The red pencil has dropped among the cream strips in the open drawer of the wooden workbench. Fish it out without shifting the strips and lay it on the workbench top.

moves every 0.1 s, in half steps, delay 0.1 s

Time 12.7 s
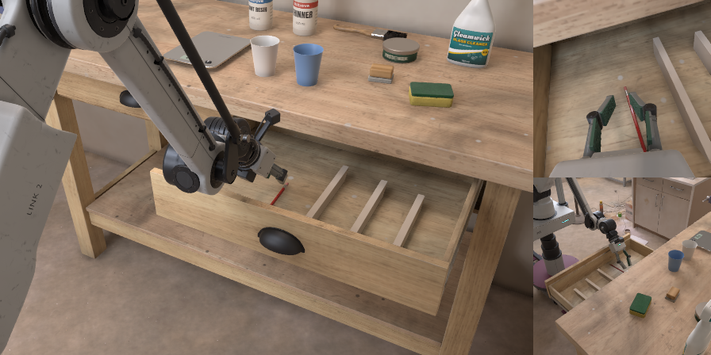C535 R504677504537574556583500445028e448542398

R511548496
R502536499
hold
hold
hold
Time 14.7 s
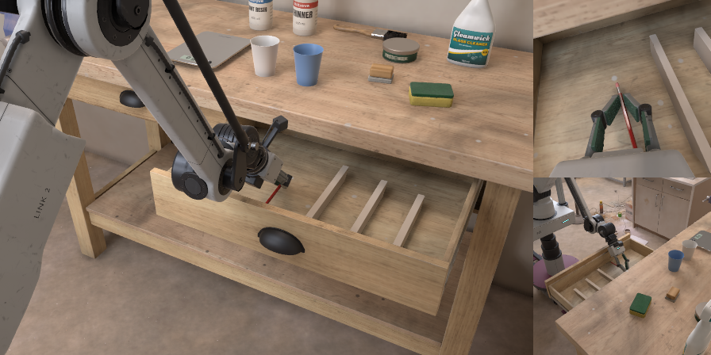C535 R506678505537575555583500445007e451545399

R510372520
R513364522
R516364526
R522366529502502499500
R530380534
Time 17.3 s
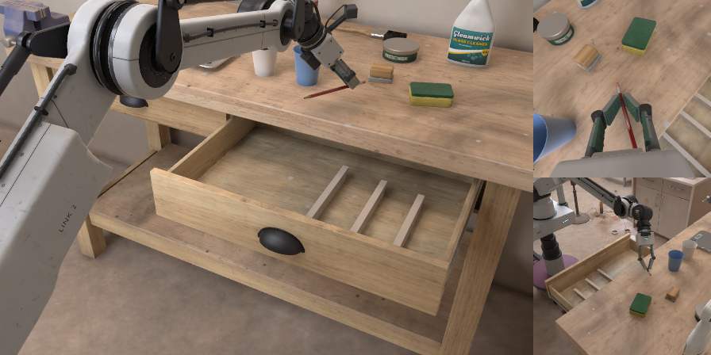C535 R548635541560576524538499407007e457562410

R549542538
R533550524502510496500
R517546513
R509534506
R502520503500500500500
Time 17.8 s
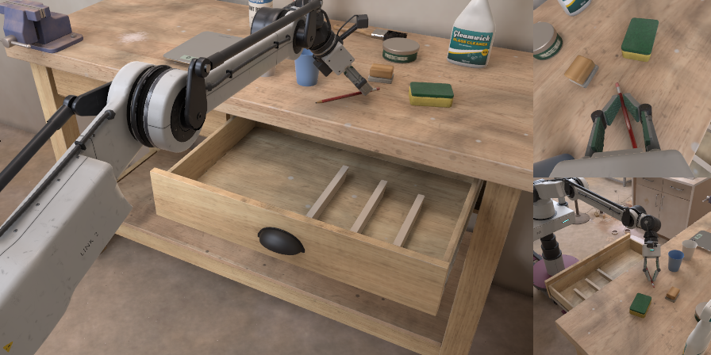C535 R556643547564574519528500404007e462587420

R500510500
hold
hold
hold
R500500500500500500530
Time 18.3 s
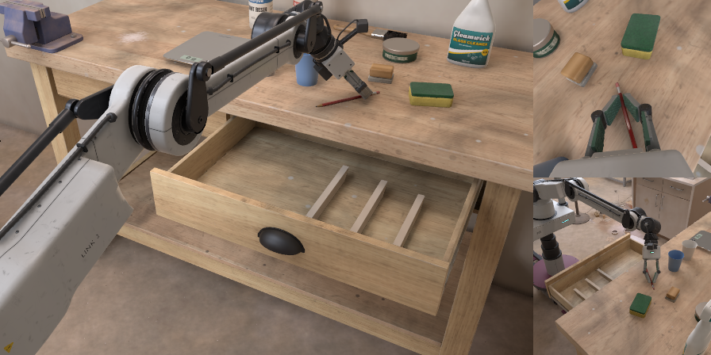C535 R556645547564574519528500404007e462589420

hold
hold
hold
hold
hold
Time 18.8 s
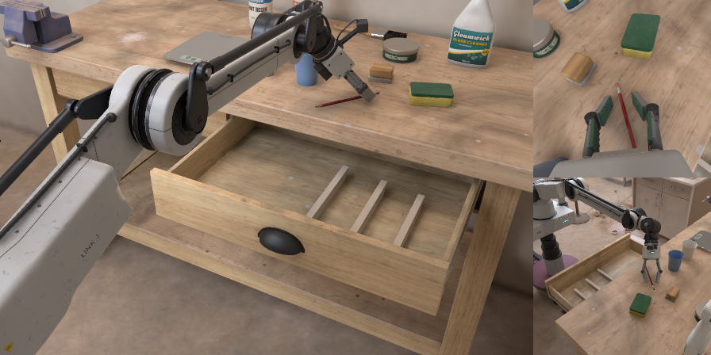C535 R556645547564574519528500404038e462589420

hold
R497492499
R495480499
R484464496
R469450491499500503500
R450436486
R435428481499500505500
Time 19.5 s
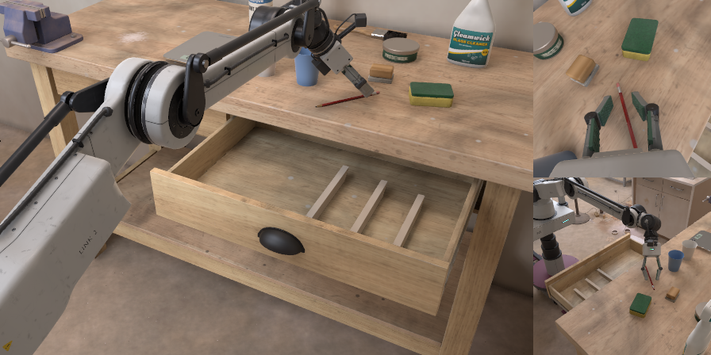C535 R555641547564574519528500404038e461584419

R428428478497500507500
R431432479497500507500
R445444482499500505500
R458458488
R474474492499500503500
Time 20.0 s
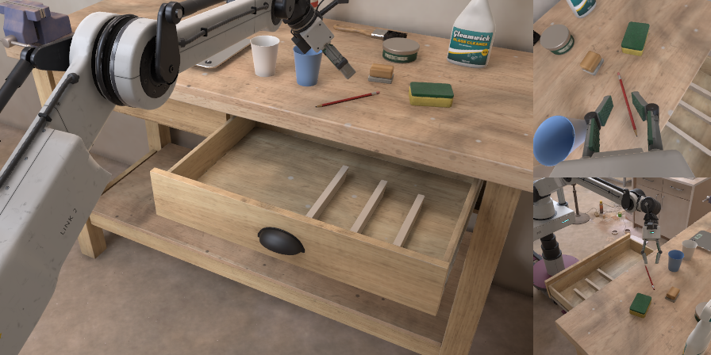C535 R542627543561577518528500404038e454567414

R486488497
hold
hold
hold
hold
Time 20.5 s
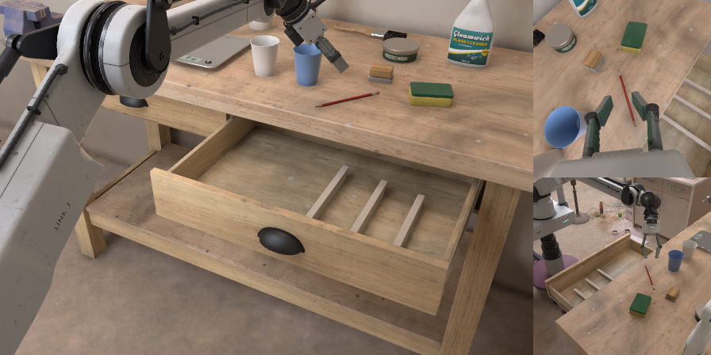C535 R538624542560578518528500404038e452563413

hold
hold
hold
hold
hold
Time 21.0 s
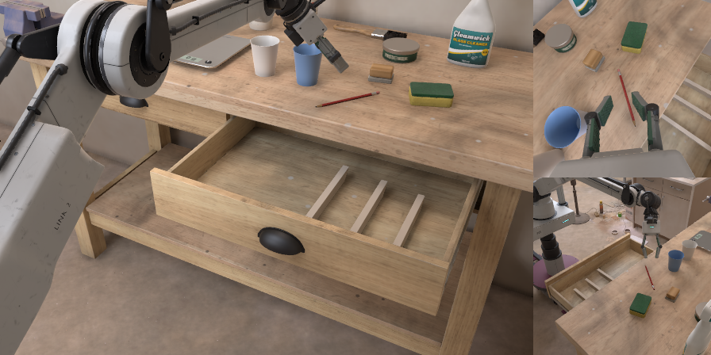C535 R538624542560578518528500404038e453563413

done
